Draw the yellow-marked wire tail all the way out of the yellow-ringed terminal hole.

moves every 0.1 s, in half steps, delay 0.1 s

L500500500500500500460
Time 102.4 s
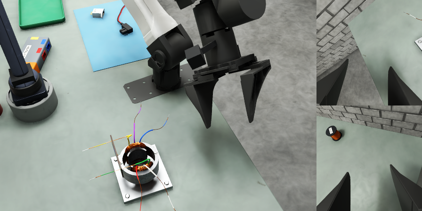C548 R381614267560572464437514423075 L526615336523577440415546526075

L493496500503504500460
L478490499506512499460
L460480498511522498474
L438466500518534496500
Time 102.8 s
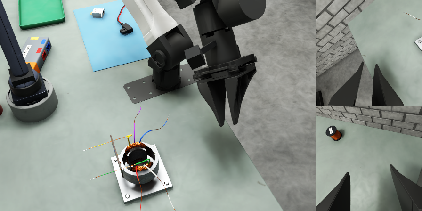C548 R381614267560572464437514423075 L524615336521577440415545528014

L426456500523544492500
L418454504527548490500
L410464511531550488500
L407476519534550487500
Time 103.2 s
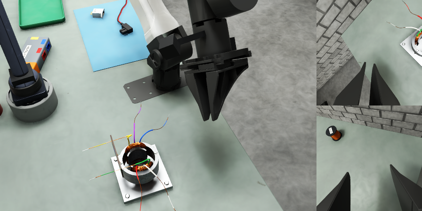C548 R381614267560572464437514423075 L514608333512580442425546548014

L406482523535550483500
L411484527533548482500
L416486528531546478500
L418486527529544477500
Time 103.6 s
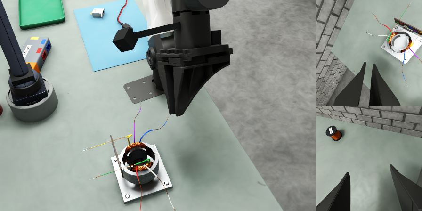C548 R381614267560572464437514423075 L501605335503586449443543570014

L422490525528544476500
L425494525524542473500
L431502524522540474500
L436512520518536471500
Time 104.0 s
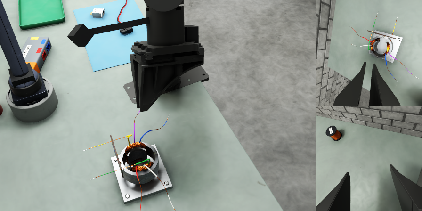C548 R381614267560572464437514423075 L488603337500591458465540585014

L445524517514530473500
L459534509512524477500
L473538503507516480500
L488538496
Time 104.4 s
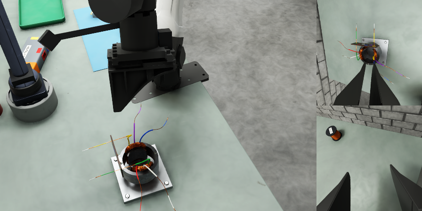C548 R381614267560572464437514423075 L480607339503593464483536592014

L496534495
L502528494
hold
hold
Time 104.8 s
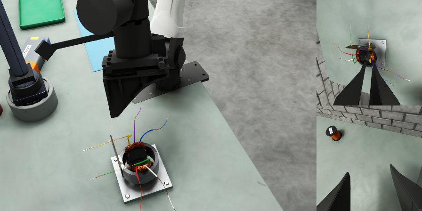C548 R381614267560572464437514423075 L480610339505593465486536592014

L499508492499500502500
L491512486499498514500
L484516478500498527500
L486526472500492534500
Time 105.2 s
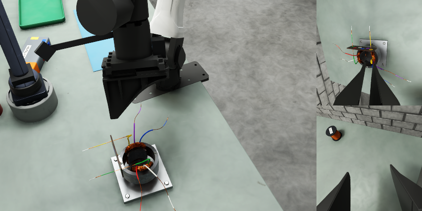C548 R381614267560572464437514423075 L479611338504593464484536592014

L495534469499486536500
L501542471500484530500
L508550476501484523500
L507550483502488514500
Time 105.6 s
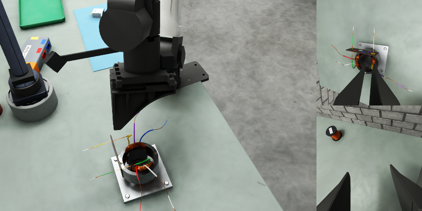C548 R381614267560572464437514423075 L480616335495594466472532591014

L503550490503494507500
L499544494503498502500
L495536496
L494528498503500500500
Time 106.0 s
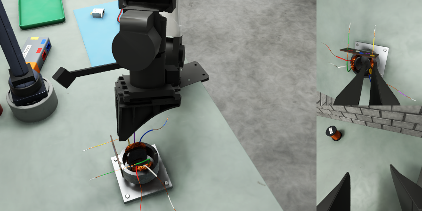C548 R381614267560572464437514423075 L481621335494594467470529591014

L496522499
L496518499
hold
hold
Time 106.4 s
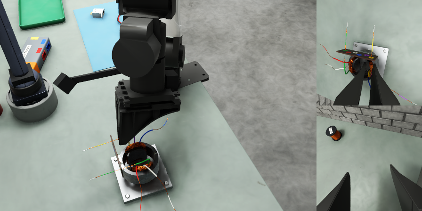C548 R381614267560572464437514423075 L481623335494594468470529591014

hold
L494502498499502504500
L489496495497504508500
L487492493496504509500
hold
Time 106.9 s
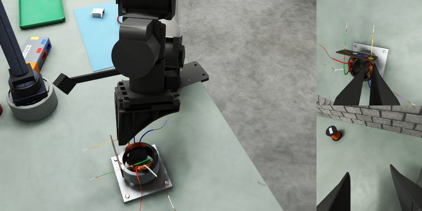C548 R381614267560572464437514423075 L480623335493594468470529591014

L490492493
hold
hold
L496494495495502504500
hold
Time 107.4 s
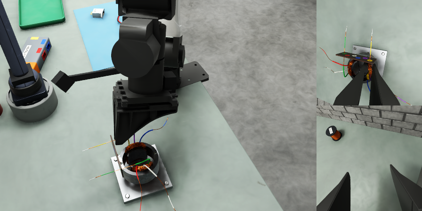C548 R381614267560572464437514423075 L479622335491594467470529591014

hold
L497496493496502502497
L499496494
L499496494496502502497
hold
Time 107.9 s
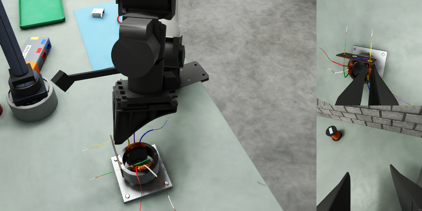C548 R381614267560572464437514423075 L479622335490594467470529591006

L499496494496500502497
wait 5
L498498499498502503500
L502498514502508501500
L509498529504514501500
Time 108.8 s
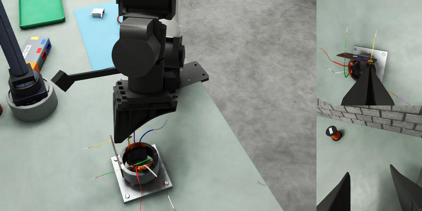C548 R381614267560572464437514423075 L479622334490594467471529591001

L521494535
L533492539
L540490537503506502500
L542490531502502501500
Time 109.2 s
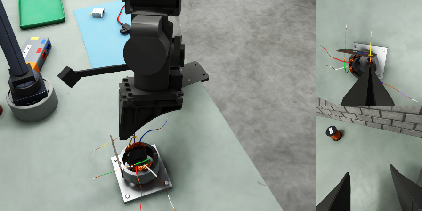C548 R381614267560572464437514423075 L483621336489594467473529592001

L541492522500498500500
L535496516500496497500
L529498511
L525498510
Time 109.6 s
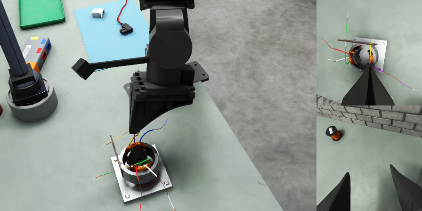C548 R381614267560572464437514423075 L486620338487594467471528592001

hold
L519500509500496493500
hold
hold
L512496504499498494512
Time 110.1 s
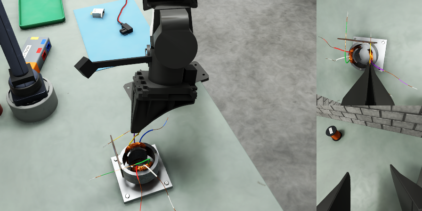C548 R381614267560572464437514423075 L486620338486593467472528592001

L504494498497498498500
L500492480496488495500
L490492463497482493500
L478496459499482492500
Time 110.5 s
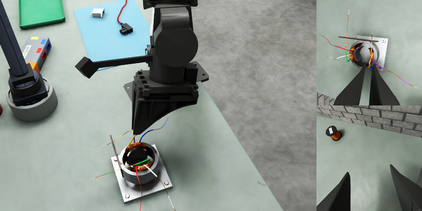C548 R381614267560572464437514423075 L486620338487593467471528591013

L469498458499486492500
L471494462495490494500
L477492471495494496500
L485492477
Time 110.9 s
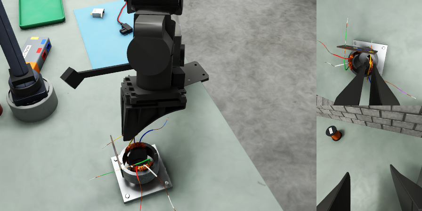C548 R381614267560572464437514423075 L482622336491595469470527591013

hold
hold
L499488482494498498500
hold
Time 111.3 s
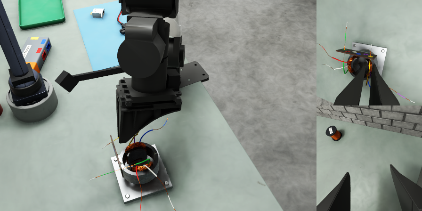C548 R381614267560572464437514423075 L481622335491595470469526591013

L497486483494500498497
L497486483493500500496
hold
L499486484493498500497
hold
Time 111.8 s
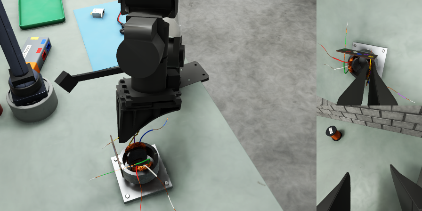C548 R381614267560572464437514423075 L481622335492595469469527591002

L499486484493498500497
hold
hold
L498488486493500500509
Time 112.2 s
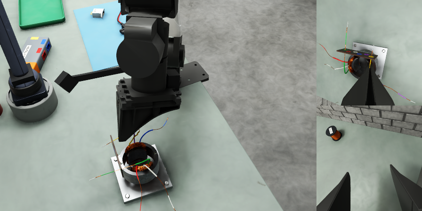C548 R381614267560572464437514423075 L481622335492595469469527591001

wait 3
L498488489494502501500
L501486508497510500500
L509486529500518503500
L523484536
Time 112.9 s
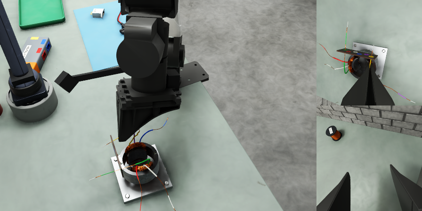C548 R381614267560572464437514423075 L481622335492595469469527591001

L539482538
L547484537499508504500
L550488529499502502500
L547490524497498500500
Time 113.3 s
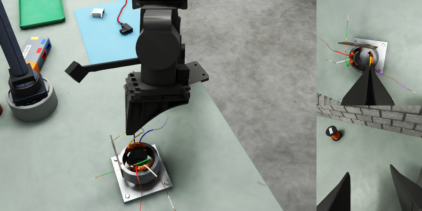C548 R381614267560572464437514423075 L486620338489594468471528592001

L540490519498496499500
L533494516
L528496513499494494500
hold
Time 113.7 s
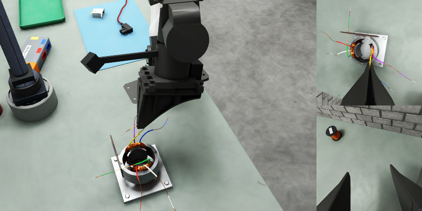C548 R381614267560572464437514423075 L489619339486593467470527591001

hold
L513498507499498494536
L505494504500498497500
L499484504498500499500
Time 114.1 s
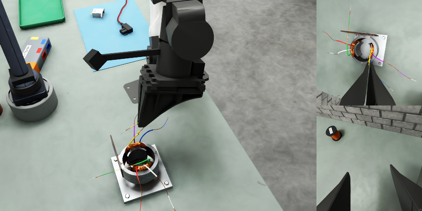C548 R381614267560572464437514423075 L490618340487593466469529591025

L495468506
L499440509500502500500
L503410510
L503390512
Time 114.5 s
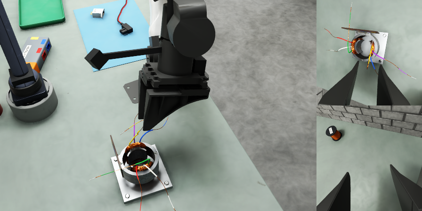C548 R381614267560572464437514423075 L490616340486593467469528591037

L503390520
L500410527
L498434533
L495460531
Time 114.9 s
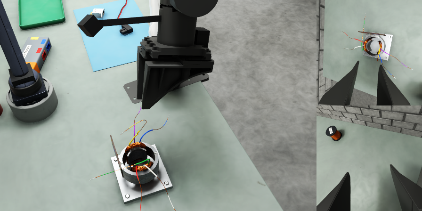C548 R381614267560572464437514423075 L491600340488592462469533589037

L494478525
hold
hold
hold
